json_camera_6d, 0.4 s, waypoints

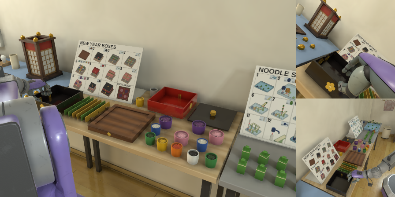R -509 -10 1192, 13 65 75, 29 -74 60, 25, tips 15 28 122, 21 68 123, 4 68 123, -12 69 120, -28 71 108. Base. Camera 619, 0 -89 -45
{"arm": {"position": [-0.509, -0.010, 1.192], "rotation": [-0.947, -0.139, 0.290, 0.293, -0.744, 0.601], "gripper": 0.025, "thumb": [0.015, 0.028, 0.122], "index": [0.021, 0.068, 0.123], "middle": [0.004, 0.068, 0.123], "ring": [-0.012, 0.069, 0.120], "little": [-0.028, 0.071, 0.108]}, "base": [0.000, 0.000, 0.000]}

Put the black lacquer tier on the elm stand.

{"arm": {"position": [-0.510, 0.041, 1.218], "rotation": [-0.947, -0.139, 0.290, 0.293, -0.744, 0.601], "gripper": 0.025, "thumb": [0.015, 0.027, 0.122], "index": [0.021, 0.068, 0.123], "middle": [0.004, 0.068, 0.123], "ring": [-0.012, 0.069, 0.120], "little": [-0.028, 0.070, 0.108]}, "base": [0.000, 0.000, 0.000]}
